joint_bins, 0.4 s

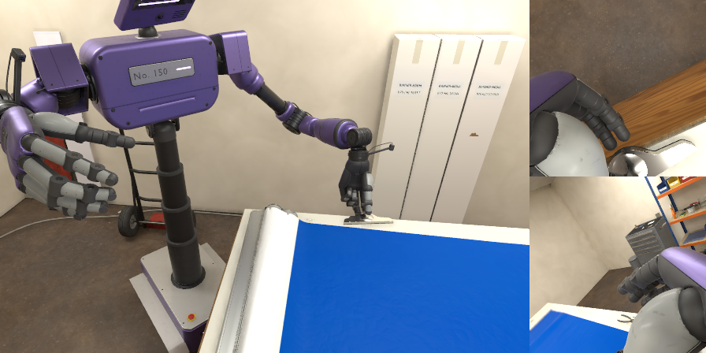R joints 43 64 -16 121 -119 53 -85, 796 -379 1518, 45 81 -38, 89 -46 5, 168, tips 26 -19 216, 37 182 218, 7 183 219, -22 184 213, -49 181 180. L joints 13 43 -5 96 52 -87 153, 749 586 915, 66 -47 -59, 48 -34 81, 53, tips 26 -42 217, 41 -121 219, 11 -121 219, -17 -70 116, -37 -68 105. Torso joints 655. Camera 1471 -507 1840, -69 51 -51, 60 80 -1

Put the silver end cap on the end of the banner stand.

128 128 128 128 128 128 128 255 128 128 128 128 128 128 128 128 128 128 128 128 128 128 128 127 127 128 126 127 130 127 80 128 128 128 128 128 128 128 128 128 128 128 128 128 128 128 128
